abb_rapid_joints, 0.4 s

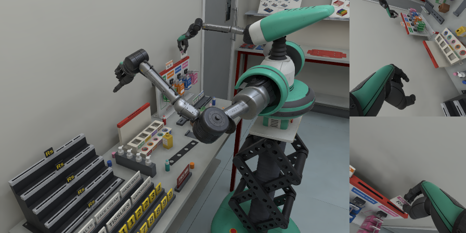R joints 112 43 -102 61 -103 61 -160, 689 -351 1163, 8 -20 -98, 100 -1 8, 0, tips 15 39 124, 24 53 126, 7 53 125, -10 43 56, -22 42 51. L joints 65 78 -29 90 99 -71 -74, 537 453 1249, 64 27 -72, -38 92 1, 24, tips 15 -20 124, 15 -74 126, 6 -43 74, -10 -40 66, -21 -39 59. Torso joints 314. Base. Camera -173 1158 1675, 46 -73 -51, -86 -52 -3
T_ROB_R: MoveAbsJ [111.7,42.8,-102.0,61.4,-103.0,60.9,-159.9], vmax, fine, tool0;
T_ROB_R: g_MoveTo 0.0;
T_ROB_R: Set_thumb [14.8,38.7,123.8];
T_ROB_R: Set_index [23.7,53.1,125.7];
T_ROB_R: Set_middle [6.7,53.1,125.0];
T_ROB_R: Set_ring [-10.4,43.0,56.1];
T_ROB_R: Set_little [-22.0,41.9,51.1];
T_ROB_L: MoveAbsJ [65.1,78.2,-28.6,90.0,98.8,-70.8,-74.2], vmax, fine, tool0;
T_ROB_L: g_MoveTo 23.7;
T_ROB_L: Set_thumb [14.6,-20.0,124.1];
T_ROB_L: Set_index [14.9,-74.1,125.7];
T_ROB_L: Set_middle [6.3,-43.4,73.8];
T_ROB_L: Set_ring [-9.8,-40.2,66.1];
T_ROB_L: Set_little [-21.5,-38.7,59.3];
Set_torso [314.0];
Set_base [0.0,0.0,0.0];

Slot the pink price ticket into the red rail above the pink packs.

T_ROB_R: MoveAbsJ [114.4,51.7,-106.3,80.9,-121.1,56.7,-143.8], vmax, fine, tool0;
T_ROB_R: Set_thumb [18.0,50.9,119.2];
T_ROB_R: Set_index [22.0,47.3,123.4];
T_ROB_R: Set_middle [6.0,47.1,122.1];
T_ROB_R: Set_ring [-10.5,43.2,56.0];
T_ROB_R: Set_little [-21.4,41.4,51.5];
T_ROB_L: MoveAbsJ [65.0,78.1,-28.7,89.9,98.8,-70.8,-74.3], vmax, fine, tool0;
T_ROB_L: g_MoveTo 24.0;
T_ROB_L: Set_thumb [14.7,-19.9,124.2];
T_ROB_L: Set_index [15.3,-73.8,125.0];
T_ROB_L: Set_middle [6.3,-44.1,73.5];
T_ROB_L: Set_ring [-9.9,-40.5,65.5];
T_ROB_L: Set_little [-21.3,-38.6,59.3];
Set_base [-0.1,0.2,0.0];
